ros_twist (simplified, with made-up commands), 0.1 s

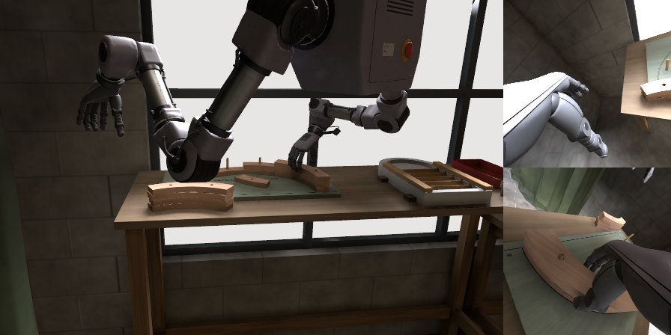R 404 -408 56, 1 1 -100, 15 99 1, 60, tips 14 9 124, 24 83 126, 5 84 125, -14 84 122, -36 84 109. L 529 328 291, 0 0 -100, -100 0 0, 96, tips 15 12 123, 26 -105 124, 5 -106 125, -16 -106 122, -40 -102 103. Base. Camera -442 812 493, 65 -70 -29, -73 -68 1

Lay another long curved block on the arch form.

right_twist: {linear: {x: 0.004, y: -0.004, z: 0.077}, angular: {x: 0.00, y: 0.00, z: 0.00}}
right_gripper: {position: 0.066}
right_thumb: {thumb_x: 0.010, thumb_y: -0.035, thumb_z: 0.000}
right_index: {index_x: 0.003, index_y: 0.029, index_z: 0.000}
right_middle: {middle_x: 0.000, middle_y: 0.025, middle_z: 0.001}
right_ring: {ring_x: 0.002, ring_y: 0.024, ring_z: 0.000}
right_little: {little_x: -0.006, little_y: 0.025, little_z: 0.002}
left_twist: {linear: {x: 0.000, y: 0.000, z: 0.000}, angular: {x: 0.00, y: 0.00, z: 0.00}}
left_gripper: {position: 0.096}
left_thumb: {thumb_x: 0.000, thumb_y: 0.000, thumb_z: 0.000}
left_index: {index_x: 0.000, index_y: 0.000, index_z: 0.000}
left_middle: {middle_x: 0.000, middle_y: 0.000, middle_z: 0.000}
left_ring: {ring_x: 0.000, ring_y: 0.000, ring_z: 0.000}
left_little: {little_x: 0.000, little_y: 0.000, little_z: 0.000}
cmd_vel: {linear: {x: 0.000, y: 0.000}, angular: {z: 0.00}}
